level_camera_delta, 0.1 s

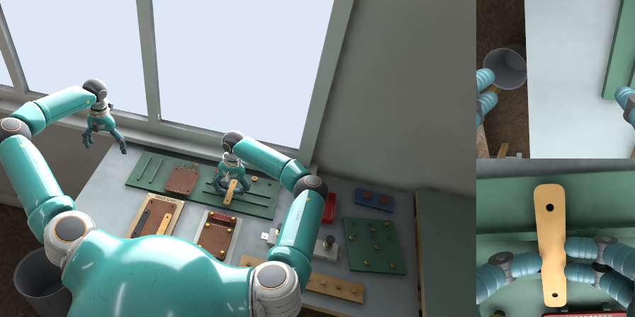R 49 1137 957, 1 100 0, -97 1 24, 17, tips 0 -19 129, 12 15 131, -12 14 130. L -377 1048 1060, -1 100 1, 97 1 -24, 108, tips 0 64 145, 12 -62 147, -12 -62 147. Base. Camera 1158, 5 71 70, 100 -7 0

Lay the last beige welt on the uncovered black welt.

R500500500500500500484t500504499i500497499m500497499 L500500500t500499500i500500500m500500500 B500500500
